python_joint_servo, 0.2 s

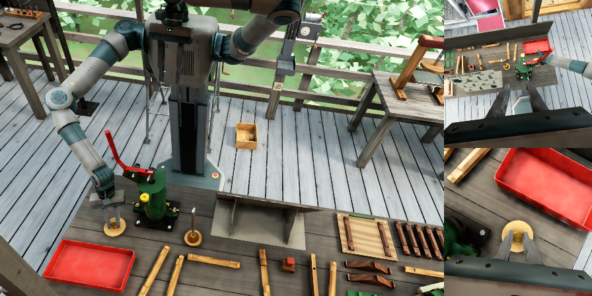R joints 74 25 -107 74 -110 51 39, 725 -148 34, 25 9 -97, 34 -94 0, 26. L joints 140 26 -96 112 -62 87 -95, 485 63 647, 35 0 -94, 1 -100 0, 44. Torso joints 851. Base. Camera 1307 311 1206, -69 -4 -72, -14 99 8
right.servo_j([1.283, 0.432, -1.867, 1.286, -1.916, 0.889, 0.684])
right.gripper.move(0.026)
left.servo_j([2.452, 0.445, -1.679, 1.954, -1.088, 1.516, -1.665])
left.gripper.move(0.044)
torso.move(0.851)
base.move(0.000, 0.000, 0.000)

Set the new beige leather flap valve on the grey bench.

right.servo_j([1.276, 0.428, -1.867, 1.278, -1.920, 0.881, 0.684])
right.gripper.move(0.000)
